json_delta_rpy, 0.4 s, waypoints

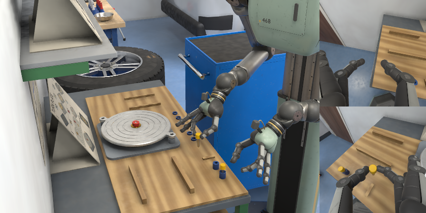R 415 -112 136, 78 16 -60, 20 -98 1, 14, tips 0 -16 144, 23 87 141, 0 16 146, -23 85 142. L 473 131 151, 77 -21 -60, -26 -96 0, 38, tips 0 29 145, 23 -103 129, 0 -27 147, -23 -103 129. Base. Camera 1357 813 916, -57 -69 -45, -76 65 -4

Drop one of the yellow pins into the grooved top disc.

{"right": {"position": {"x": 23.6, "y": -95.4, "z": 5.9}, "rotation": {"roll": -0.3, "pitch": -0.1, "yaw": -6.2}, "grip": 0.00, "thumb": {"thumb_x": 0.0, "thumb_y": 12.0, "thumb_z": -4.9}, "index": {"index_x": 0.0, "index_y": 0.2, "index_z": -0.1}, "middle": {"middle_x": 0.0, "middle_y": -18.2, "middle_z": -7.3}, "ring": {"ring_x": 0.0, "ring_y": -2.7, "ring_z": 1.5}}, "left": {"position": {"x": -38.9, "y": -85.6, "z": -30.0}, "rotation": {"roll": 0.1, "pitch": 0.0, "yaw": -12.5}, "thumb": {"thumb_x": 0.0, "thumb_y": -0.4, "thumb_z": 0.6}, "index": {"index_x": 0.0, "index_y": 0.1, "index_z": 0.1}, "middle": {"middle_x": 0.0, "middle_y": 0.3, "middle_z": 0.1}, "ring": {"ring_x": 0.0, "ring_y": -0.2, "ring_z": -0.4}}, "base": {"forward": 0.0, "left": 0.1, "turn_left": 0.0}}
